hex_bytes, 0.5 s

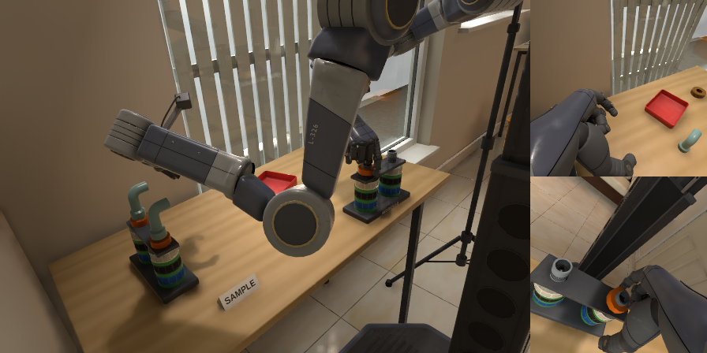R 210 400 781, 0 100 0, 51 0 -86, 53, tips 15 0 124, 15 93 125, 7 43 74, -10 40 65, -21 40 59. L -173 332 683, 52 80 31, 51 0 -86, 43, tips 15 -7 120, 15 -86 120, 6 -43 74, -10 -40 66, -21 -39 60. Base. Camera 534, -4 46 89, 100 9 0

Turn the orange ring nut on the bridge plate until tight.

6EA6607FD80080080073B8008008007FD7F47FD8008008008008008007FB7F280A7FB8027FE8008008008DB800800800800800800800800800800800800800800800800800800
